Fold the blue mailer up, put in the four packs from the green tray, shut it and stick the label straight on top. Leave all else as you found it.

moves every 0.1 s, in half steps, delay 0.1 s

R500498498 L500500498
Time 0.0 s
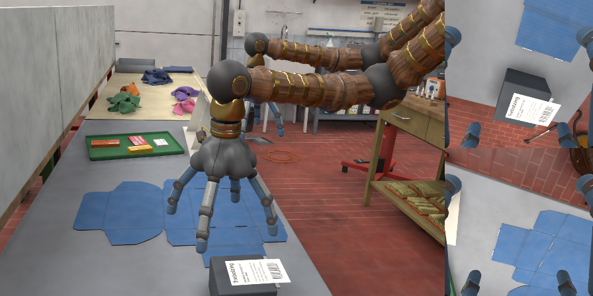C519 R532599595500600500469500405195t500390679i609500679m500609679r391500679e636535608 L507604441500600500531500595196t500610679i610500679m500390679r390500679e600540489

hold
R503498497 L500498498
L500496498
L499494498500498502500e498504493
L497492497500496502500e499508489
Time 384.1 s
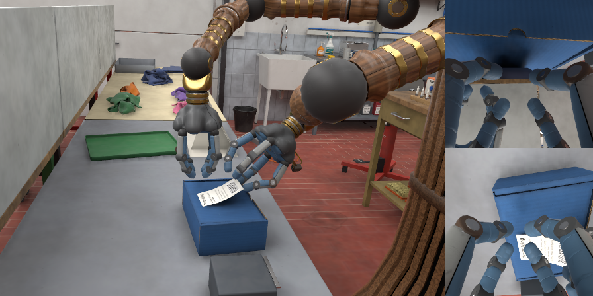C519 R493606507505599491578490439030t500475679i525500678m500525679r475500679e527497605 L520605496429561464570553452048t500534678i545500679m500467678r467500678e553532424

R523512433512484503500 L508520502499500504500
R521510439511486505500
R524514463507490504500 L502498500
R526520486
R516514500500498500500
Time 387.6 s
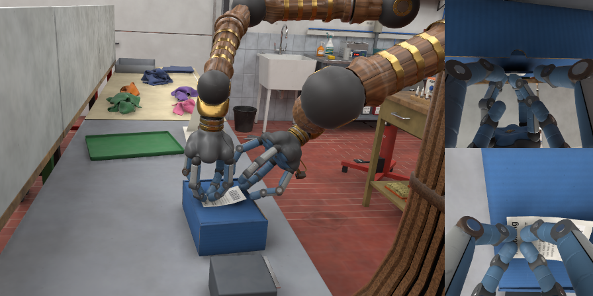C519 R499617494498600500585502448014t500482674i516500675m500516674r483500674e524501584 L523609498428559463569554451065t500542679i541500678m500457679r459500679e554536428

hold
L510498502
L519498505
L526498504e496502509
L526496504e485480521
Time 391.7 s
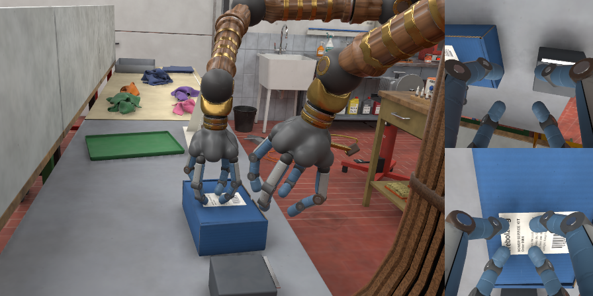C519 R502616493499600500586501448047t500468678i534500679m500534679r467501678e524500585 L535592443471595514579532448068t500544679i543500679m500457679r456500679e607470361

R503492503t500498501r499499501
R507478504e500490502
R525478508t500499501e500480508
R544490513
R536508511t500501500
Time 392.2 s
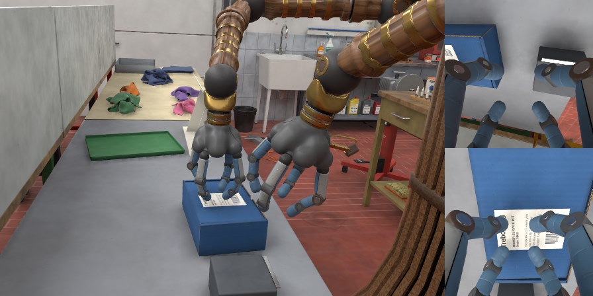C519 R505613494500600500586500448049t500466679i534500679m500534679r466500679e524497587 L535592443471595514579532448068t500544679i543500679m500457679r456500679e607470361

R513518505
R501520502
R500518502
R501512502t500499500
R503508503
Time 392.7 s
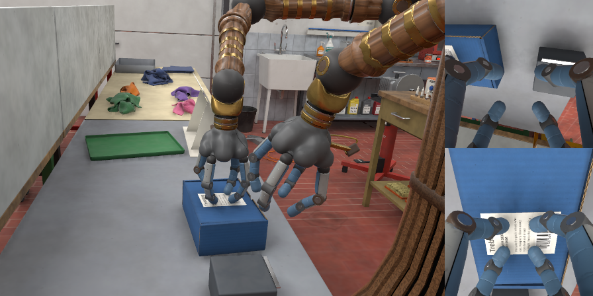C519 R508616495499600500586501448046t500468678i534500679m500534679r467501678e524499587 L535592443471595514579532448068t500544679i543500679m500457679r456500679e607470361

R503492503t500498501
R505478503e500486502
R525478508e499480504
R546490513
R534504511
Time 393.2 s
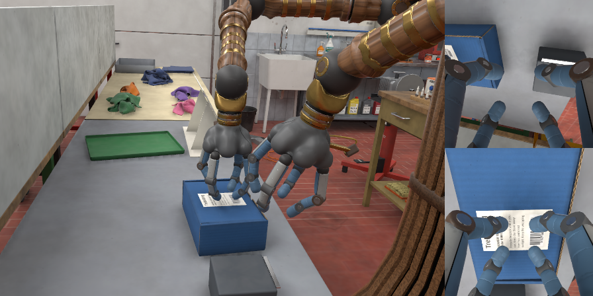C519 R512614496500600500586500448048t500466679i534500679m500534679r466500679e524496588 L535592443471595514579532448068t500544679i543500679m500457679r456500679e607470361

R513516505
R501522502
R500520500
R501512502
R503508503
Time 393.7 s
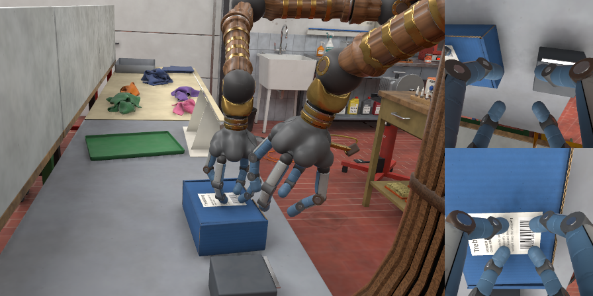C519 R514616497499600500586501448047t500467678i534500679m500534679r467500678e524498589 L535592443471595514579532448068t500544679i543500679m500457679r456500679e608470361

R503492503
R503476503
R501476502
R501488502
hold
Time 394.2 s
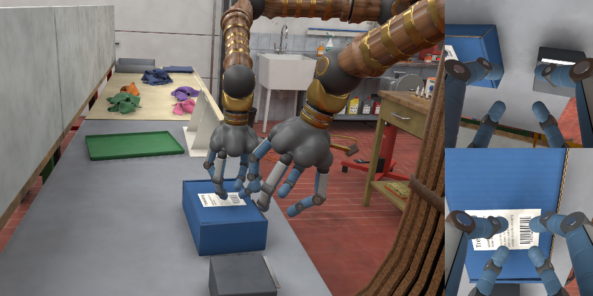C519 R515613497500600500586500448048t500466679i534500679m500534679r466500679e524496590 L535592443471595514579532448068t500544679i543500679m500457679r456500679e608470361

hold
hold
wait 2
R501498504 L501498504
hold
hold
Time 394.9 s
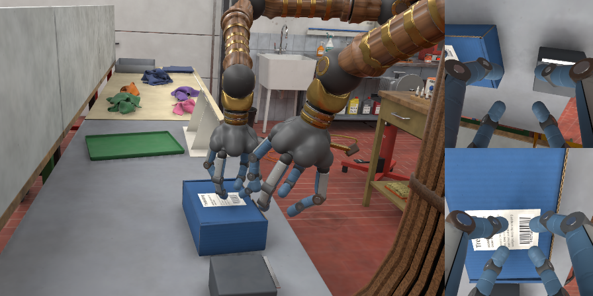C519 R515613497500600500586500448048t500466679i534500679m500534679r466500679e524496590 L535592443471595514579532448068t500544679i543500679m500457679r456500679e607470361

hold
R503478513498502500500
R505458528496506501500t500498500i503500500m500503500r497500500
R508456558491514502500e512472577
R510466585487520501500t500498500e521476606
R511472599484524500500t500497500i503500500m500503500r497500500e533480626
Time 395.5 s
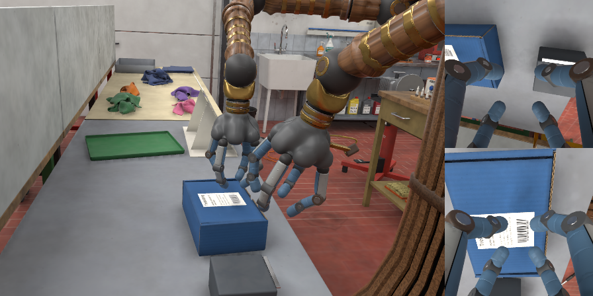C519 R515607501499600498584499445050t500465679i535500679m500535679r465500679e526492600 L535592443471595514579532448068t500544679i543500679m500457679r456500679e607470361

R512472602484524500500e544482632
R514474602484524500500t500496500i504500500m500504500r496500500e554488631
R513474600485524501500t500498500m500502500r498500500e562492624
R513474600486524499500t500495500i505500500m500505500r495500500e570490618
R513472598484524498500t500498500i502500500m500502500r498500500e580488617 L502498500
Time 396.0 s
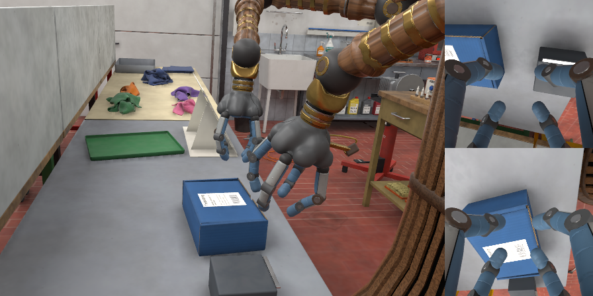C519 R518600527496598483569491429059t500460679i539500679m500539679r461500679e539486636 L535592443471595514579532448068t500544679i543500679m500457679r456500679e608471361

R513474600484524500500t500495500i505500500m500505500r495500500e590492611
R512476594485522501500m500504500
R508484558492514500500
hold
hold
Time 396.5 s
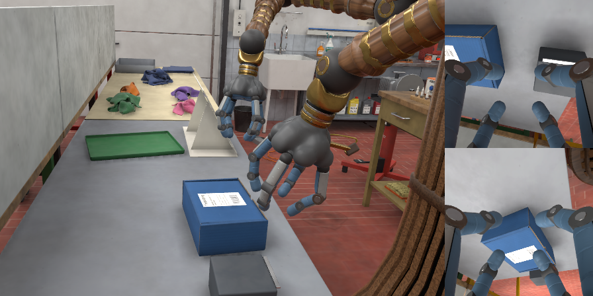C519 R521592553490595471552480417071t500455679i545500679m500545679r455500679e562484663 L535591443471595514579532448068t500544679i543500679m500457679r456500679e608470361

hold
hold
hold
L506496501
R504498501
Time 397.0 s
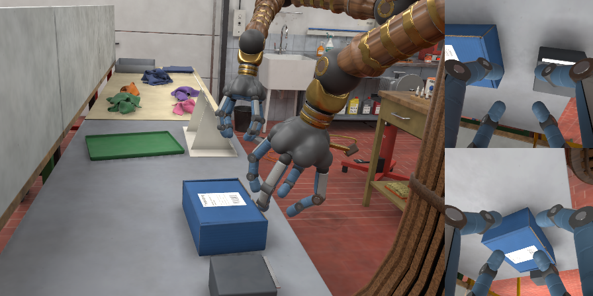C519 R520593553490595471552480417072t500454679i546500679m500546679r455500679e561484663 L535592443471595514579532448068t500544679i544500679m500457679r456500679e607470361

hold
hold
R502498500
hold
hold
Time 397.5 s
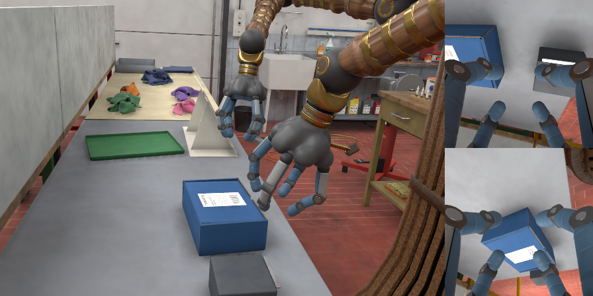C519 R520592553490595471552480417072t500454679i546500679m500546679r455500679e561484663 L535592443471595514579532448068t500544679i544500679m500457679r456500679e608470361

hold
hold
hold
hold
hold
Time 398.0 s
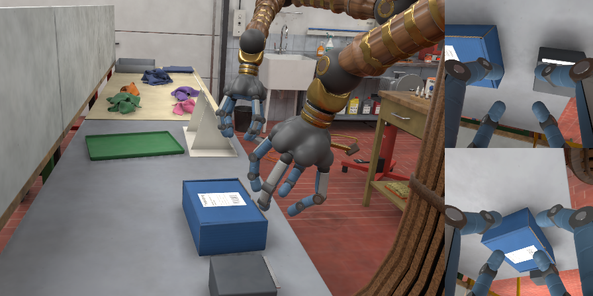C519 R520592553490595471552480417072t500454679i546500679m500546679r455500679e561484663 L535592443471595514579532448068t500544679i543500679m500457679r456500679e608470361

done
